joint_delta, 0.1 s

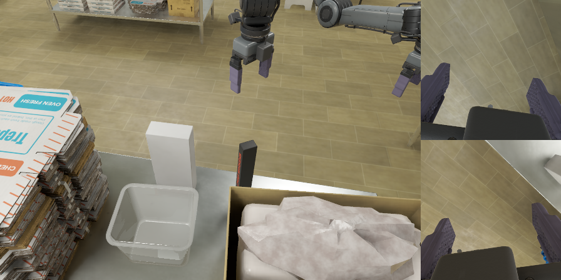R joints -36 132 33 118 -65 24 145, 430 -330 333, 0 0 -100, 5 -100 0, 94. L joints 47 -9 2 65 -20 -113 24, 646 152 218, 0 0 -100, 0 -100 0, 94. Torso joints 598. Base. Camera 909 -824 812, -55 42 -72, 61 79 -1

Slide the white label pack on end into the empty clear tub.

R532454442492490483364478 B500500500
